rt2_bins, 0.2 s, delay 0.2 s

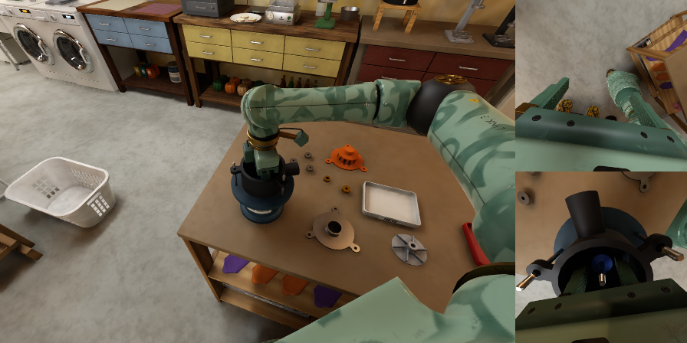R 466 -191 127, 0 -1 -100, -98 20 0, 46. L 404 402 358, 0 0 -100, 0 -100 0, 110. Base. Head -23 48. Camera 122 -31 573, 61 -26 -74, -39 -92 0

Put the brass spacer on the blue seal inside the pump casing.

0 127 128 153 128 128 128 148 128 128 128 128 128 128 0 128 128 128 128 128
